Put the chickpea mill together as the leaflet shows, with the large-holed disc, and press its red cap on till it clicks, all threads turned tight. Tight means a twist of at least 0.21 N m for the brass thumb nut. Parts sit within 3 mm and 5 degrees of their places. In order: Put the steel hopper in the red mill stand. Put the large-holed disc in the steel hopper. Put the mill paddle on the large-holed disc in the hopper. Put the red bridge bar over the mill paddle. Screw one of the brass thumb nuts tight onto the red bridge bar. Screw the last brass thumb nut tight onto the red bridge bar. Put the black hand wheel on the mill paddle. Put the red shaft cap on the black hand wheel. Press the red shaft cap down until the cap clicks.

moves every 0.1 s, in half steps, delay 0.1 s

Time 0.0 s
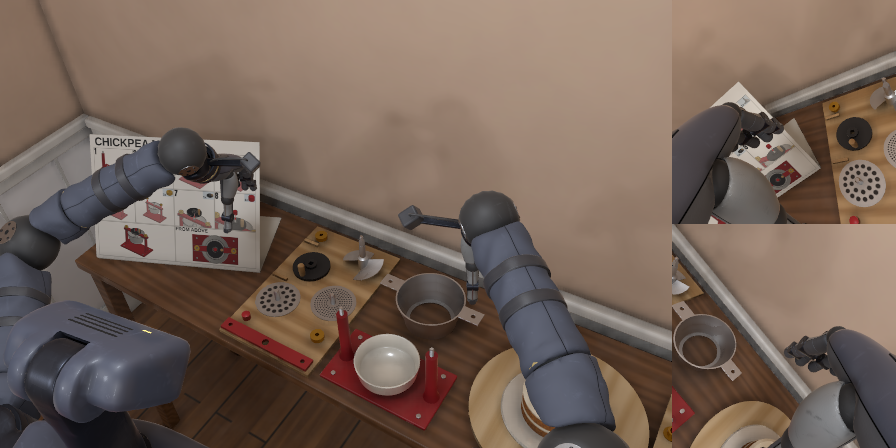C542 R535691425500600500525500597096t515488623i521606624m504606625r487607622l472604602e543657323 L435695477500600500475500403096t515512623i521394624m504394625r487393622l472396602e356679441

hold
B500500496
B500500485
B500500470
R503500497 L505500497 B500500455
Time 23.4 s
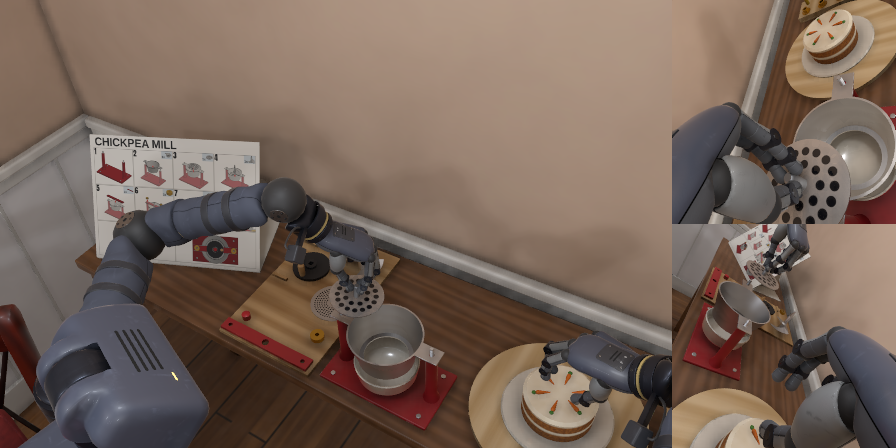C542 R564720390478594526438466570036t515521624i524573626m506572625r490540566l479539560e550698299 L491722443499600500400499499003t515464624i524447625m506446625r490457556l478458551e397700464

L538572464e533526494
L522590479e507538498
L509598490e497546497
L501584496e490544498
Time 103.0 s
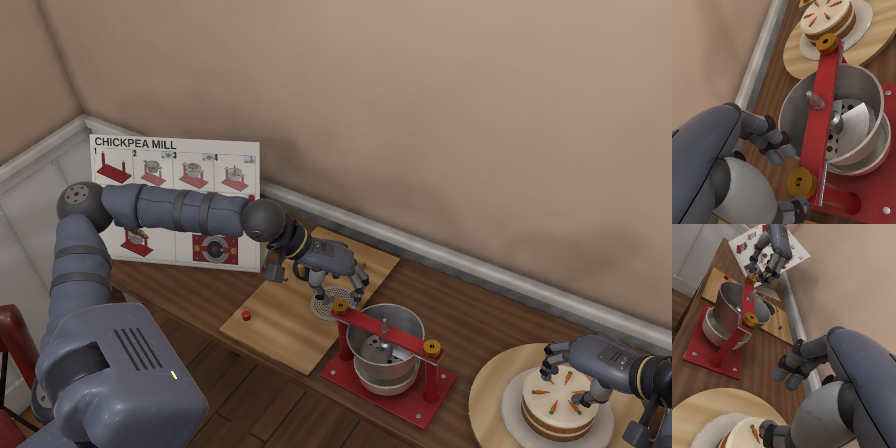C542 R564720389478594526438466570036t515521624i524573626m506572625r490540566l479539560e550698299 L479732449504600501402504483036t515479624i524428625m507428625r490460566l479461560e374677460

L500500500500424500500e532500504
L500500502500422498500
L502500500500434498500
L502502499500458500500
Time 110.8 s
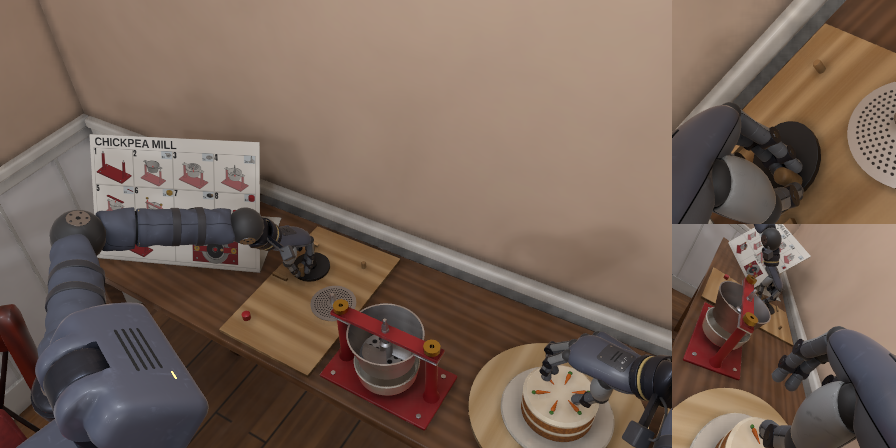C542 R564720389478594526438466570036t515521624i524573626m506572625r490540566l479539560e550698299 L454768504500600500429500430006t515466624i524445626m506444625r490460562l479461556e364695462

L500498500t501491498i499505498m500505498r500500497l500500498
L500484500r500500497l500500498
L503464497500496500500l500500498
L510438486500486500500r500499498l500499498
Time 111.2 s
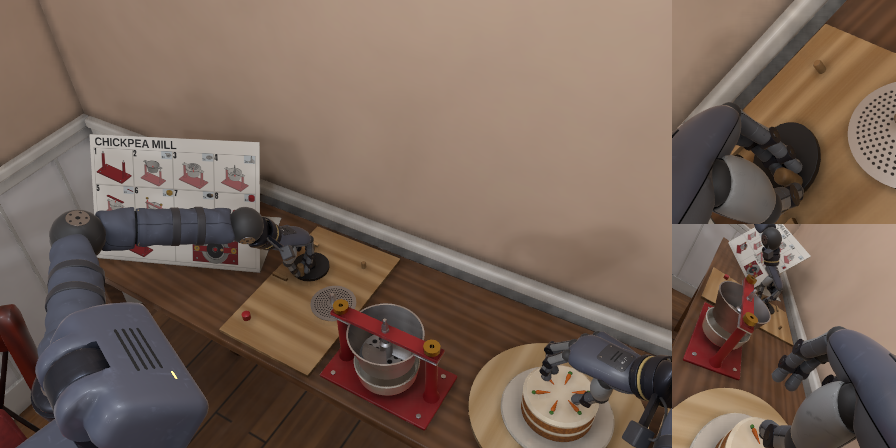C542 R564720390478594526438466570036t515521624i524573626m506572625r490540566l479539560e550698299 L454766504500600500429500429007t515466624i524445626m506444626r490460559l479460554e363694461

L519418474500476500500e507464498
L532410454502464500500t500490497i499506498m500506497r500499498l500499499
L543412435500456500500t500488496r500499499l500499499
L552422422500448500500t501487495i499507497m500507496
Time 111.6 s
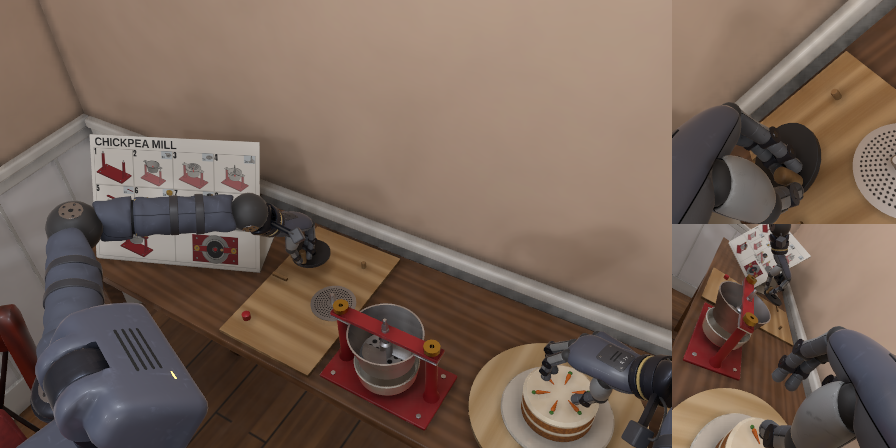C542 R564720390478594526438466570036t515521624i524573626m506572625r490540566l479539560e550698299 L459749497500600500446500416007t515466624i524445626m506443626r490459557l478459552e368686461

L558432416500444502500t501486495i498507497m499508496r499499499l500499499
L562440410500440502500r499499499e615442494
L563446406500438500500t501487496r499499499e626442482
L564452403500436500500r500498499e635452470
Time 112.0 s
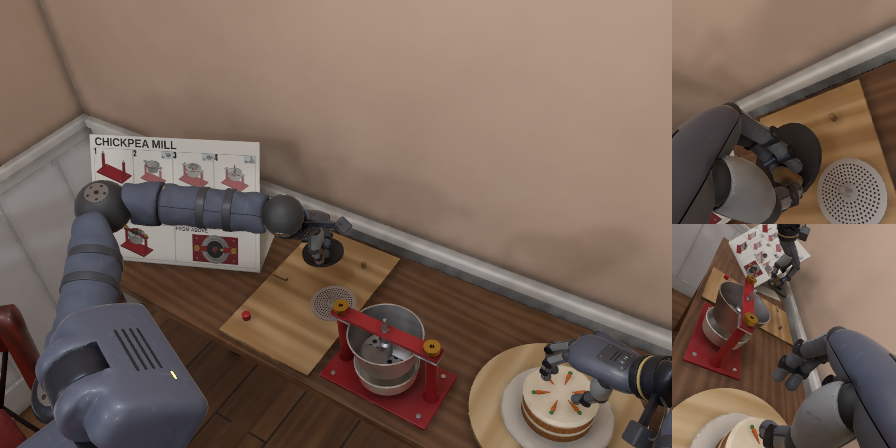C542 R564720390478594526438466570036t515521624i524573626m506572625r490540566l479539560e550698299 L472734479500600500485500401006t515465624i524445625m506444625r490458556l478458551e391674461

L565460403500436502500e638462458
L566466401500438502500e637454439
L566470399498440501500e630436415
L566472399500444500500e620438398
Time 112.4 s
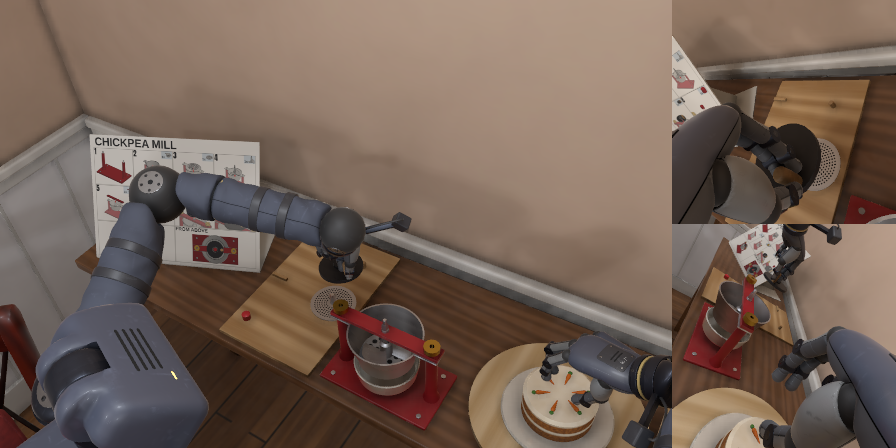C542 R564720390478594526438466570036t515521624i524573626m506572625r490540566l479539560e550698299 L486726459500600500532500405006t515465624i524445625m505444625r490457555l478458551e420664448

L566476401500448500500e611470404
L563486406500458500500e596504421
L556498417498466500500e581528440
L540512440498476500500e558542465
